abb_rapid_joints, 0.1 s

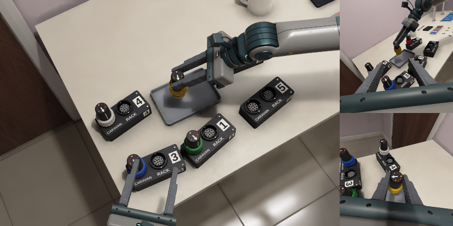R joints -14 75 2 113 -112 35 6, 587 -497 155, 72 25 -65, 31 -95 -1, 35. L joints 33 3 -43 111 51 -64 157, 534 -225 229, 20 -91 -37, -98 -17 -12, 76. Torso joints 725. Camera 361 -11 1095, 20 -37 -91, -93 -36 -6
T_ROB_R: MoveAbsJ [-13.6,75.3,1.7,113.1,-112.4,35.1,6.4], vmax, fine, tool0;
T_ROB_R: g_MoveTo 35.2;
T_ROB_L: MoveAbsJ [32.8,3.0,-43.2,110.9,51.2,-63.8,156.6], vmax, fine, tool0;
T_ROB_L: g_MoveTo 75.6;
Set_torso [725.1];

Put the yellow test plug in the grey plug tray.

T_ROB_R: MoveAbsJ [-12.8,74.4,0.4,111.9,-113.4,35.0,6.0], vmax, fine, tool0;
T_ROB_R: g_MoveTo 0.0;
T_ROB_L: MoveAbsJ [32.9,3.3,-43.1,111.1,51.7,-64.0,156.5], vmax, fine, tool0;
